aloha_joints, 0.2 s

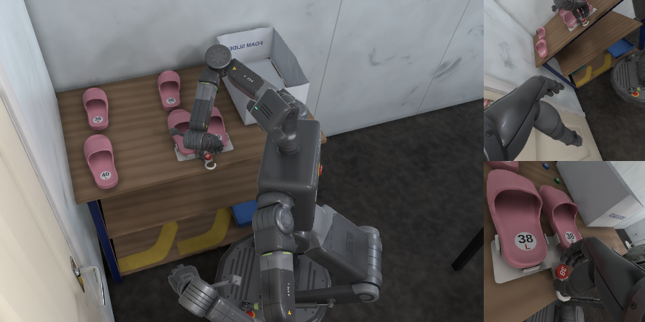R joints 116 27 -120 121 -78 99 14, 351 -190 29, 0 0 -100, -27 -96 0, 38, tips 15 20 125, 21 74 126, 4 73 126, -13 74 122, -27 76 110. L joints -34 67 87 115 121 -109 -37, 240 452 214, -1 2 -100, -56 83 2, 96, tips 15 11 123, 21 -105 125, 4 -104 125, -13 -105 121, -28 -103 103. Torso joints 188. Base. Camera 66 992 1487, 8 -63 -78, -98 -18 5
[-0.593, 1.173, 1.525, 2.004, 2.105, -1.902, -0.648, 1.00, 0.015, 0.011, 0.123, 0.021, -0.105, 0.125, 0.004, -0.104, 0.125, -0.013, -0.105, 0.121, -0.028, -0.103, 0.103, 2.028, 0.473, -2.101, 2.117, -1.366, 1.731, 0.238, 0.40, 0.015, 0.020, 0.125, 0.021, 0.074, 0.126, 0.004, 0.073, 0.126, -0.013, 0.074, 0.122, -0.027, 0.076, 0.110, 0.188, 0.000, 0.000, 0.000]

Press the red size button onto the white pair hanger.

[-0.592, 1.173, 1.526, 2.004, 2.105, -1.902, -0.648, 1.00, 0.015, 0.011, 0.123, 0.021, -0.105, 0.125, 0.004, -0.105, 0.125, -0.013, -0.105, 0.121, -0.028, -0.103, 0.103, 2.047, 0.486, -2.081, 2.130, -1.354, 1.731, 0.236, 0.40, 0.015, 0.020, 0.125, 0.021, 0.074, 0.126, 0.004, 0.073, 0.126, -0.012, 0.074, 0.122, -0.027, 0.076, 0.110, 0.188, 0.000, 0.000, 0.000]
